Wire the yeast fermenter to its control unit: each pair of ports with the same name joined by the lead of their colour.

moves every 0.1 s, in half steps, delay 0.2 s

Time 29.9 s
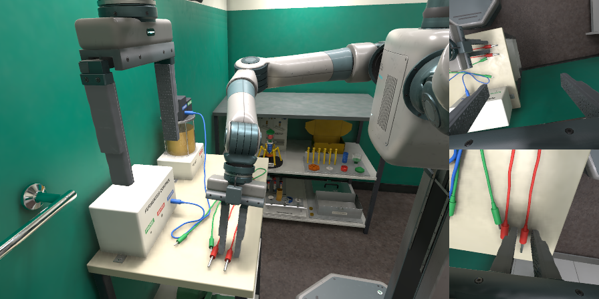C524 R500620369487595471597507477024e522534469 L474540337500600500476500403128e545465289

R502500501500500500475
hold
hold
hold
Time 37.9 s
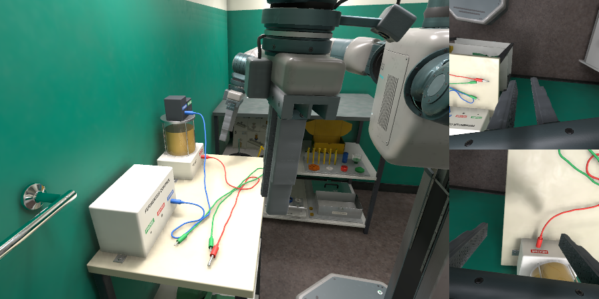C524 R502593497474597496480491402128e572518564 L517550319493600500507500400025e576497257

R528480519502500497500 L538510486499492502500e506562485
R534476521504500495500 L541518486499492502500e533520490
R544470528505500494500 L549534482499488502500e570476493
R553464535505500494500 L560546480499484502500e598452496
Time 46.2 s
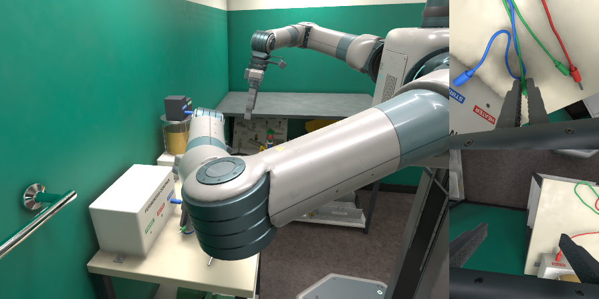C524 R524578511483598503480500402128e591509573 L474613387476595479574504432011e503547317

L500478477498544499500
L499484472498544499500
L497488470498544499500
L499490469498544499500
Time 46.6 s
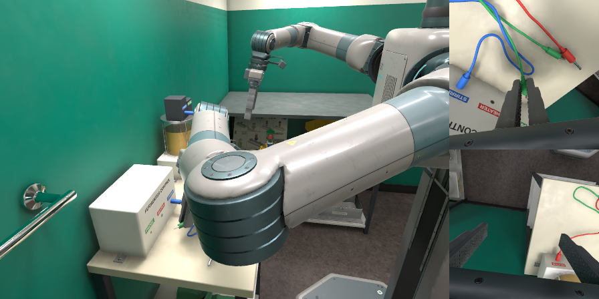C524 R524578511483598503480500402128e591509573 L473609383472595486550502413011e505542309

L499490469500544500500
L500490470500544500500
L500492470498544499500
L497492470497544500500
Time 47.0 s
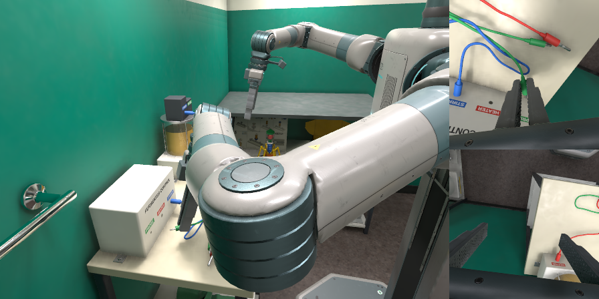C524 R524578511483598503480500402128e591509573 L473608378470595493528502404011e511540300

L493496472497544500500e527486461
L486500479499540502500e524486465
L481504488500538500500
L481506496500534500500
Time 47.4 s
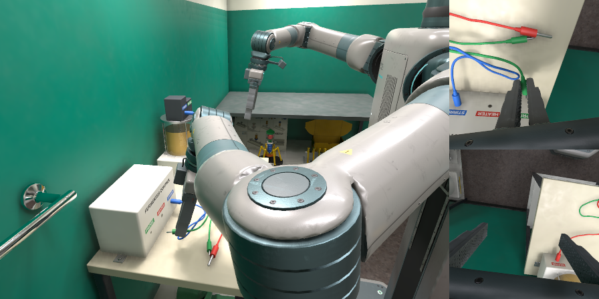C524 R524578511483598503480500402128e591509573 L471608373469595501499500400011e516537292

L480506500499528502500
L479510502499520502500
L478512503499514502500
L484508505
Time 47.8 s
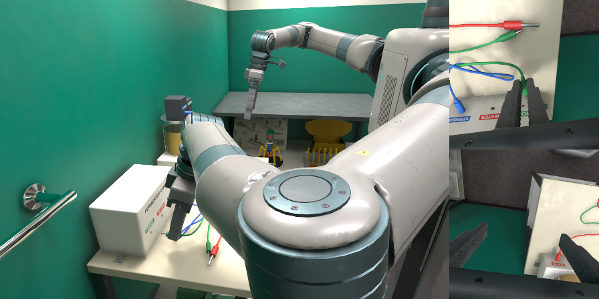C524 R524578511483598503480500402128e591509573 L467609373469595505483500402011e517537290

L492502501
hold
hold
L503498500
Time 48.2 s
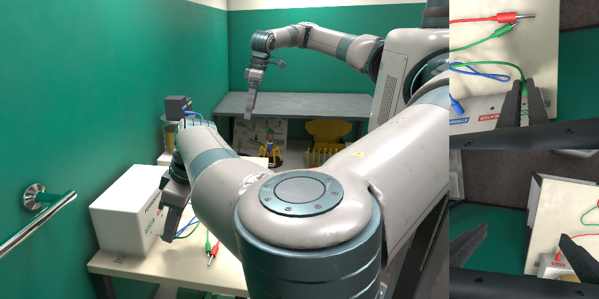C524 R524578511483598503480500402128e591509573 L465610373469595506480500402011e517538291

hold
hold
hold
L502498501
hold
hold
L503498500
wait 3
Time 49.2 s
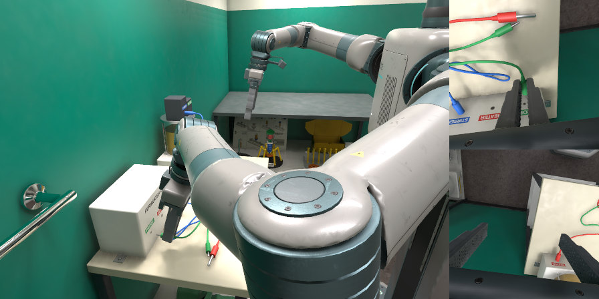C524 R524578511483598503480500402128e591509573 L465610374469595506481500402011e517538291

L497498508
L491498516
L486498515
L486498509
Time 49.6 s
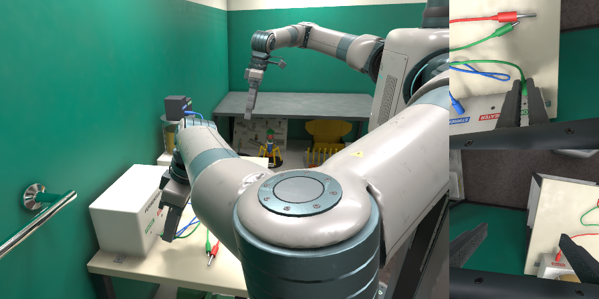C524 R524578511483598503480500402128e591509573 L465610375469595506481500402011e516538292

L486498505
L486498502
R503498500 L485498504
L483498502
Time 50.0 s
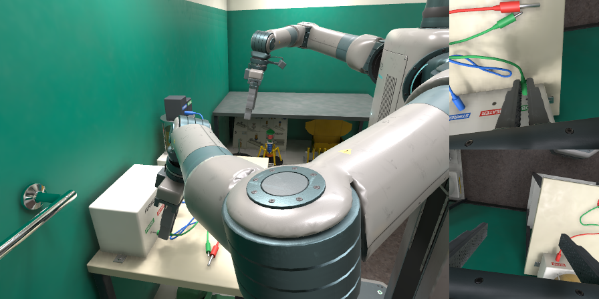C524 R524578511483598503480500402128e591509573 L462610376469595506481500402011e515538294

L481498506
L478498506
L476498505
L475498506
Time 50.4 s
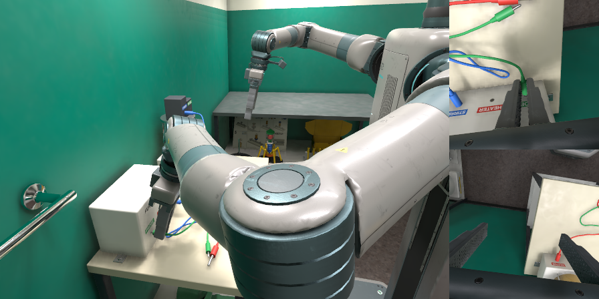C524 R524578511483598503480500402128e591509573 L459610376470595505481500402011e514538295

L475498506
hold
hold
hold
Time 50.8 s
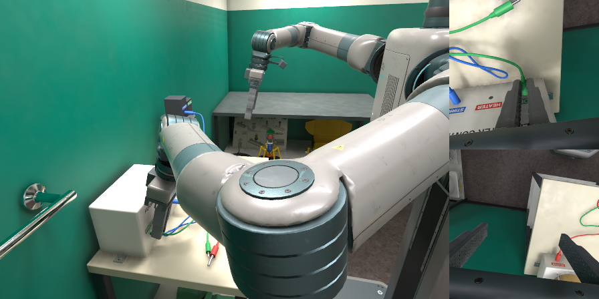C524 R524578511483598503480500402128e591509573 L458610377471596505481499402011e513538296

L494498501
L503498500
L506500499
hold
L504498501
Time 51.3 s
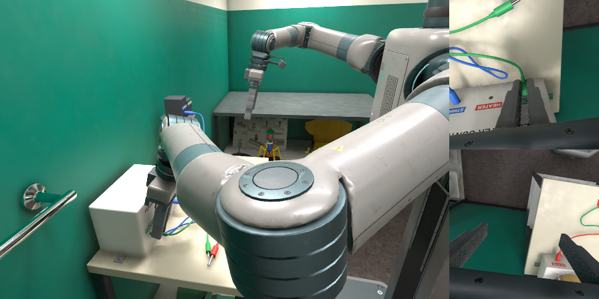C524 R523579511483598503480500402128e591509573 L458610377470595505481499402011e513538296

hold
hold
L503498502500502500514
L504496501
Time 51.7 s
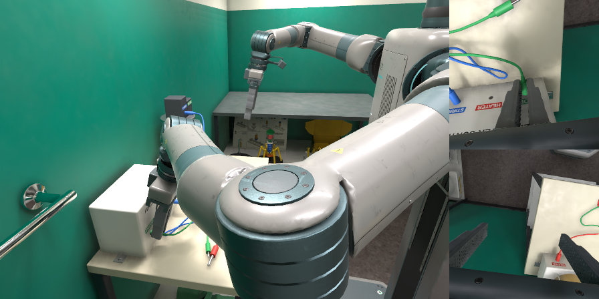C524 R523578511483598503480500402128e591509573 L458610377469595506481499402011e513539295

L511484498501496498500
L519470494501490498500e500480497
L523464492500480497500e496480502
L523468492500470497500e492482507
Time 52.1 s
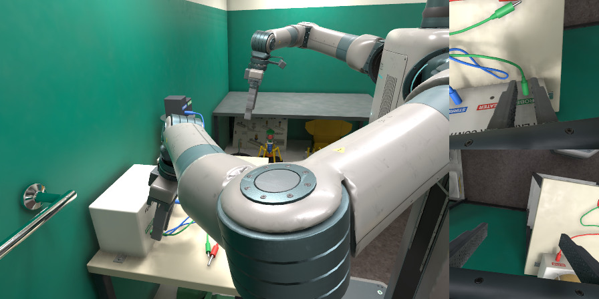C524 R524578511483598503480500402128e591509573 L460608377470595506483500402025e514537295

L525474494499462494500e488492516
L528478493499458494500
L530480493499456494500
L536486492499456494500
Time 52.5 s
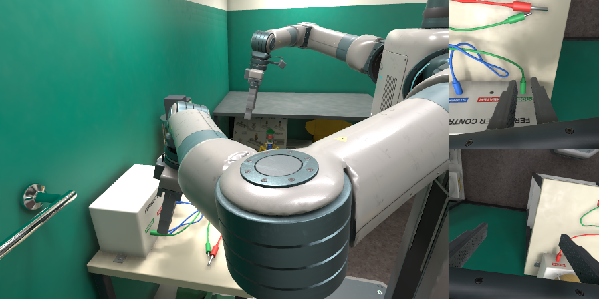C524 R524578511483598503480500402128e591509573 L464603375471596499503500400025e512535296

L538488493502456494500
L538492496502456494500
L538496496502456494500
L538498496502458494500
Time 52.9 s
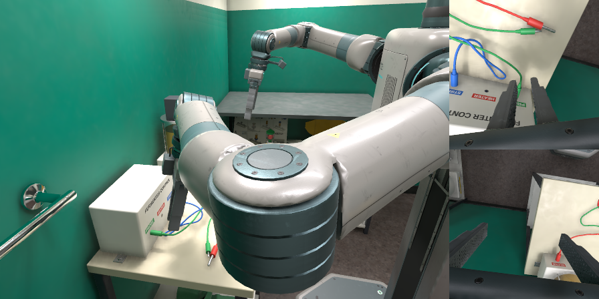C524 R524578511483598503480500402128e591509573 L470601374476597493530500405025e511535298

L539498495502458494500
L539496495502456494500e495500506
L539496495504456495500e496496505
L538496496504456495500
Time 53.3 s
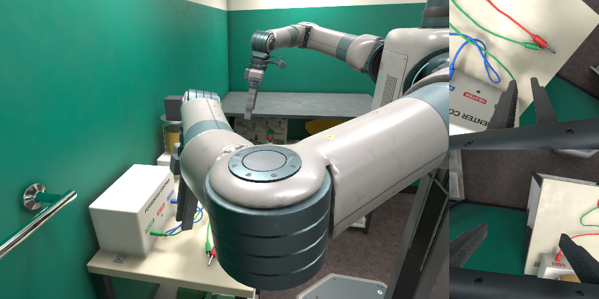C524 R524578511483598503480500402128e591509573 L477601374483598488557500418025e510536299

L540498497504456495500
L540498497504456495500
L540498497504456495500
L538498496505456496500
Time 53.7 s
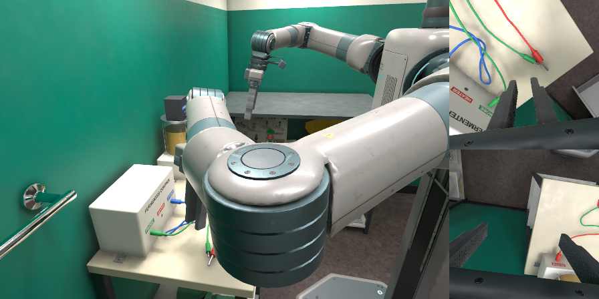C524 R524578511483598503480500402128e591509573 L484601373489598486577500436025e510536299

L537502498505458496500
L534506498504460498500
L528512499504464498500
L521516498504468498500
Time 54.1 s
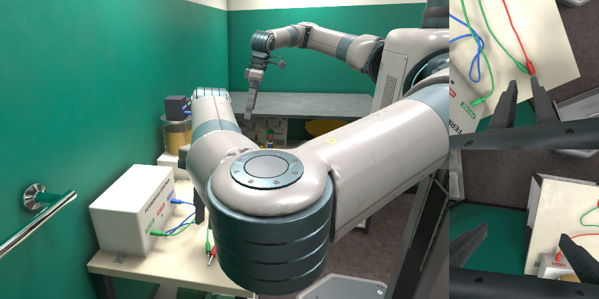C524 R524578511483598503480500402128e591509573 L489602373493599487589500455025e511537299

L516522499504476498500
L510528500503482500500
L507522500
L503510500500496500500
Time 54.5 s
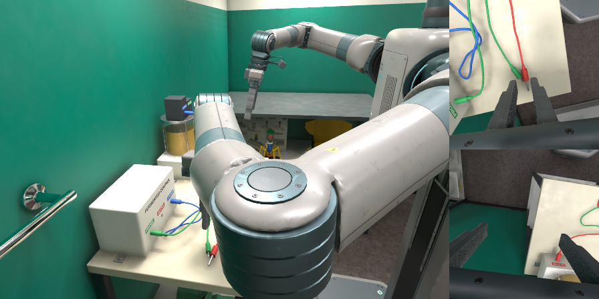C524 R524578511483598503480500402128e591509573 L492605373496599488596500471025e512540298

hold
hold
L509518522500500500496
L516538542
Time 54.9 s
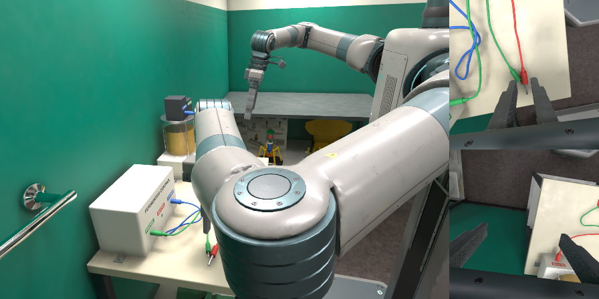C524 R524578511483598503480500402128e591509573 L492607373497599488596500473025e512541298

L518556549
L513558540e484532538
L508552523
L504540508
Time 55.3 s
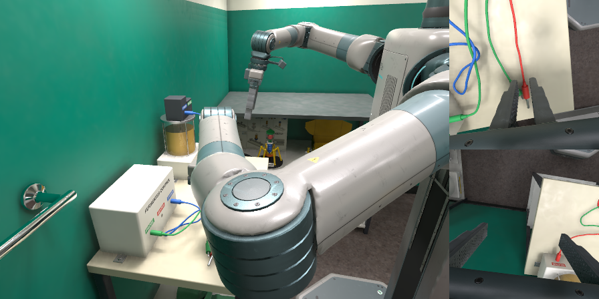C524 R523578511483598503480500402128e591509573 L494615380497599488596500473021e509546304

L500524493
L498510483
L494502475
L493500472
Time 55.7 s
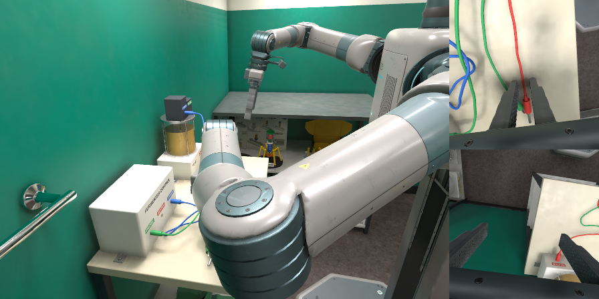C524 R524578511483598503480500402128e591509573 L494621380497599488596500473021e509548304

L493500472
L493500472
L492500471
L492500471
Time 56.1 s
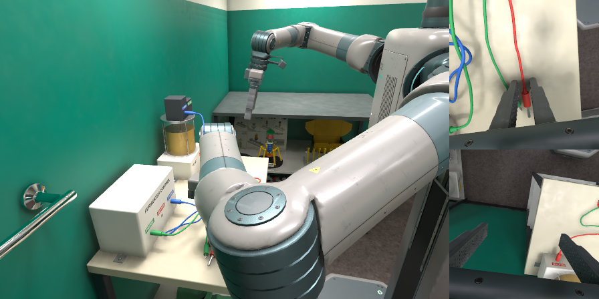C524 R524578511483598503480500402128e591509573 L493621376497599488596500472021e512548301

L494500481500500500479
hold
hold
hold
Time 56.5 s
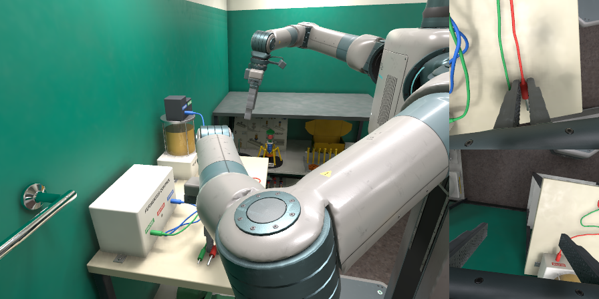C524 R524578511483598503480500402128e591509573 L492621373497599489596500472012e513547298

hold
hold
L501476498500502500500
L500454500500506500500
L499444502500518500500
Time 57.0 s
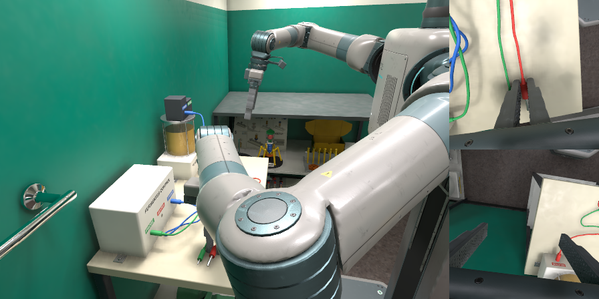C524 R524578511483598503480500402128e591509573 L492621372497599488596500472012e513547298

L500450503500530500500
L498458503500540500500e494470501
L495462504500544500500
L492464507500546500500
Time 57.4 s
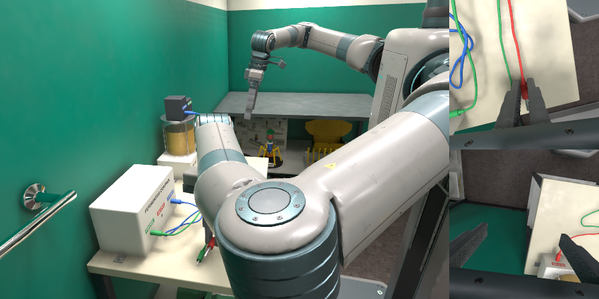C524 R524578511483598503480500402128e591509573 L491612373495599489592500461012e513542297

L490466510500546500500
L485470514500546500500
L480476517500546500500
L477484520500548500500
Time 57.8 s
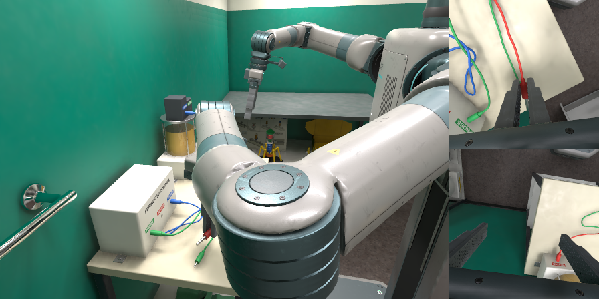C524 R524578511483598503480500402128e591509573 L490606374492599491577500437012e512538297

L473488522500548500500
L473492522500546500500
L473492522502546501500
L473494522500546503500
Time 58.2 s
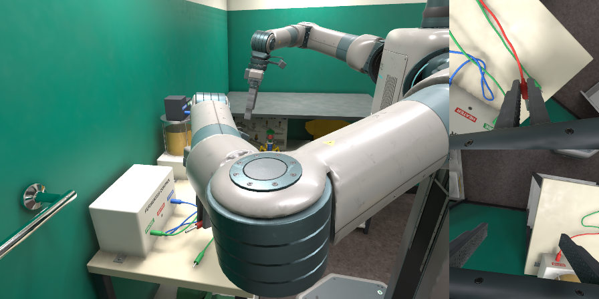C524 R524578511483598503480500402128e591509573 L484603378490599493553499415012e510537300

L473492522500548503500
L473494522500548500500e488492519
L473494522500546500500e488490519
L475498523500546500500
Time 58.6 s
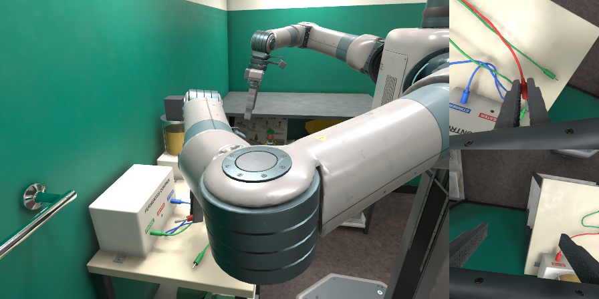C524 R524578511483598503480500402128e591509573 L479602382488599497526500404012e509536302

L476502522502546501500
L480508517502544501500
L485516514502540501500
L491522508500534500500
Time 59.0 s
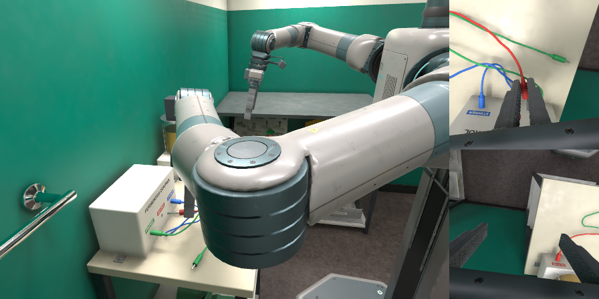C524 R524578511483598503480500402128e591509573 L475603386488599500502500400012e507536304

L494528505500526500500
L495532504500516500500
L496534502
L499526502
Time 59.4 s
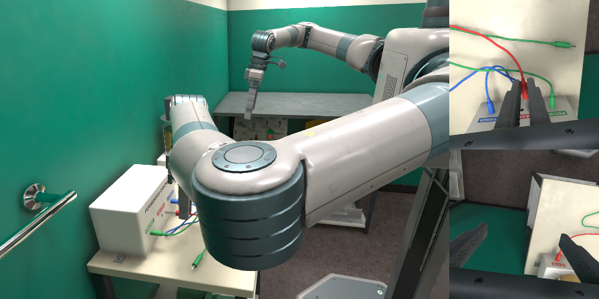C524 R524578511483598503480500402128e591509573 L473608388489599502481500402012e507538305

hold
hold
hold
L498498509
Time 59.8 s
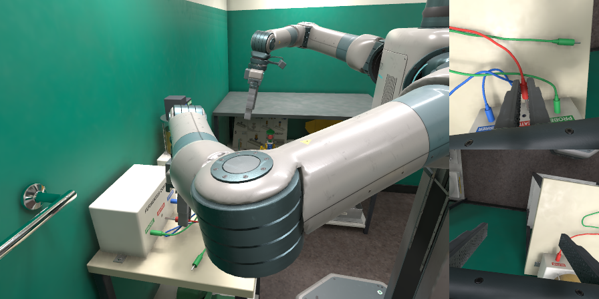C524 R524578511483598503480500402128e591509573 L472611388488599503480500402012e507540306

L496498519
L493498520
L490498513
L486498505
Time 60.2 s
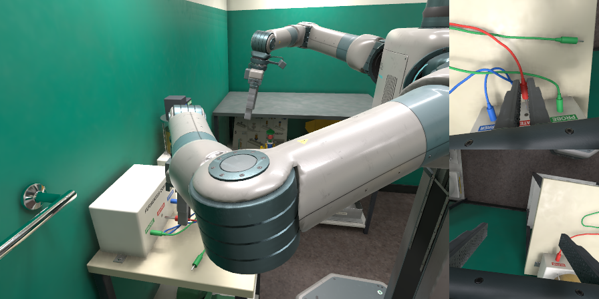C524 R524578511483598503480500402128e591509573 L472611390489599502480500402012e506540308

L486498502
L483498502
L479498504
L476498505
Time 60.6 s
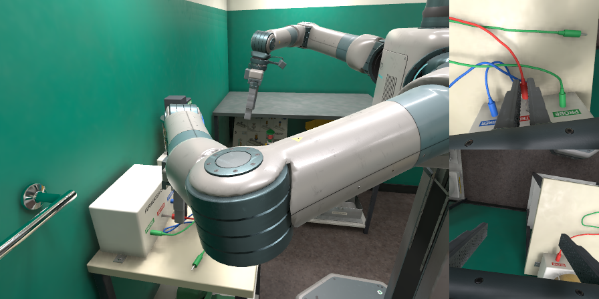C524 R524578511483598503480500402128e591509573 L469611391489599502480500402012e505540309

L476498505e492492514
L475498503
L474498505
L471498505
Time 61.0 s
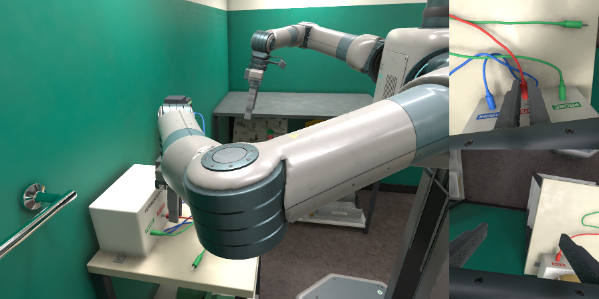C524 R524578511483598503480500402128e591509573 L465611392489599502480500402012e504539311

L468498506
hold
L482498504
hold
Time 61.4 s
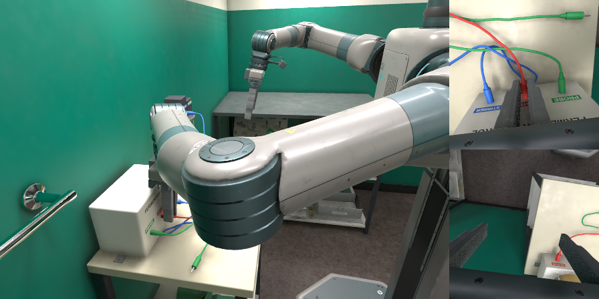C524 R524578511483598503480500402128e591509573 L462611392491600502480500402012e503539314

hold
L494500501
L504500498
L506500499
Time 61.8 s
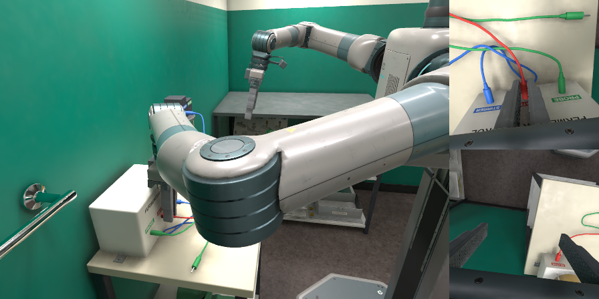C524 R524578511483598503480500402128e591509573 L462611392491600502480500402012e503539314

hold
hold
hold
L503500500502500501513
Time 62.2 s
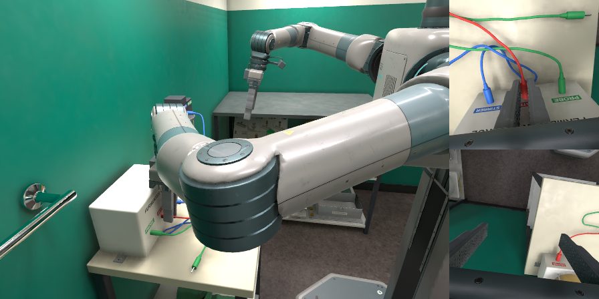C524 R523579511483598503480500402128e591509573 L462611392489599502481500402012e503539313

L503496500
L510484497500496503500
L518468493500490503500
L523462490500478503500
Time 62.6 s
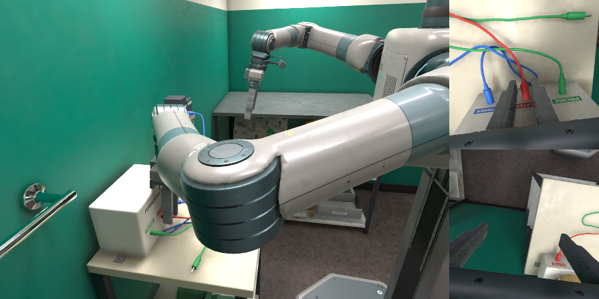C524 R524578511483598503480500402128e591509573 L463611392488599502481500402025e504539312

L522464487500468503500
L523472482500458503500
L521476478500454503500
L523480472500454503500
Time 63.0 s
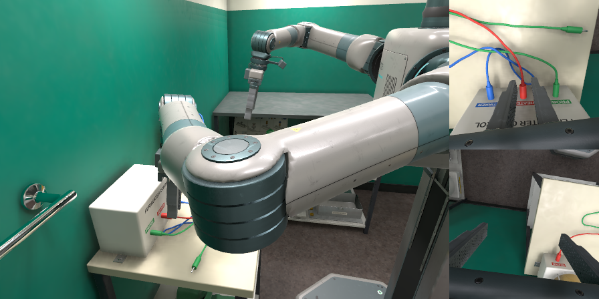C524 R524578511483598503480500402128e591509573 L467605390486599500498500400025e505537310

L523484470498454503500
L523490467498454503500e506492485
L522494464498454503500
L522494464499454504500
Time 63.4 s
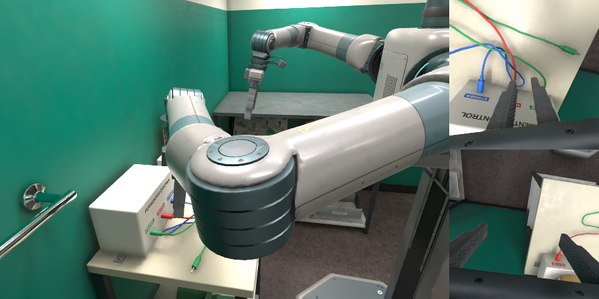C524 R524578511483598503480500402128e591509573 L470602385485599496527500404025e506536307

L522494464498454503500
L522496464498452503500
L522496464498452503500
L523496462498452503500
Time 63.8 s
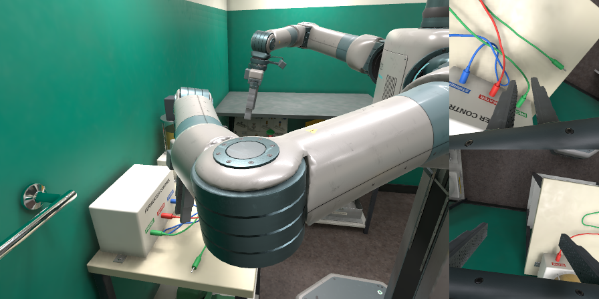C524 R524578511483598503480500402128e591509573 L474602379484598490553500415025e508536304

L523494462498454503500
L523496462496454502500
L523496462496454502500
L524500465496454502500e506496489
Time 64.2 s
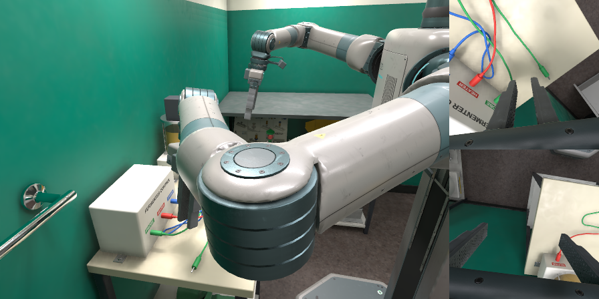C524 R524578511483598503480500402128e591509573 L478601373486598484575500434025e509536301

L523502467496456502500
L519508472497460500500
L514514478497466500500
L509524484497474500500
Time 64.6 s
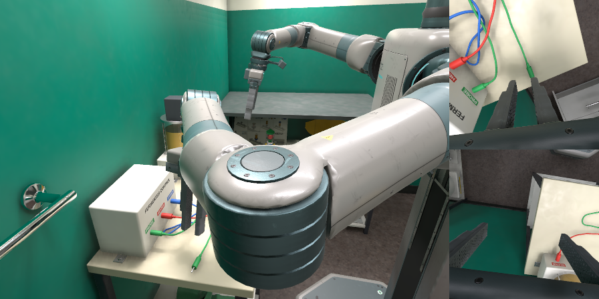C524 R524578511483598503480500402128e591509573 L481602367490597479590500456025e511536299

L507530490499480502500
L506522495
L504510498
hold
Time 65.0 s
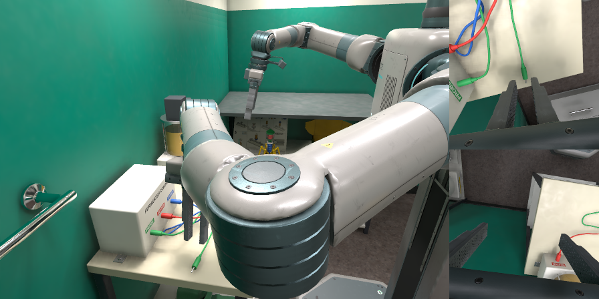C524 R524578511483598503480500402128e591509573 L482606365493597477595500469025e511539299

hold
hold
L500524497
L499548494
L499562494
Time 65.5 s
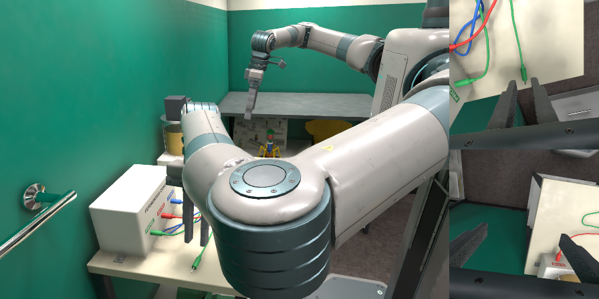C524 R524578511483598503480500402128e591509573 L482607365492597477595500469025e511539299

L500558497
L501548498
L501534498
L501518498
